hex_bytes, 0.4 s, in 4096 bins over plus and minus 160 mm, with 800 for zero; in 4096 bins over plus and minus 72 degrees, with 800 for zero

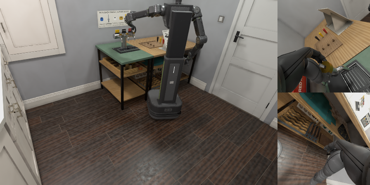R 702 855 2053, 19 98 -5, -25 10 96, 81, tips 13 -10 103, 18 89 104, 3 90 105, -11 90 102, -24 88 86. L -48 524 2339, 0 100 0, -78 0 -63, 28, tips 13 -19 104, 20 -60 105, 5 -60 105, -8 -35 48, -18 -35 43. Base. Camera 1515, 3 55 84, 100 -5 0

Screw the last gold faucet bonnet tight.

8047FF7FD80080080000080080080080080080080080080080080080080080080080A7FB7FE8047FC80BDF07E68E885A81176A828801787832800800800800800800800800800
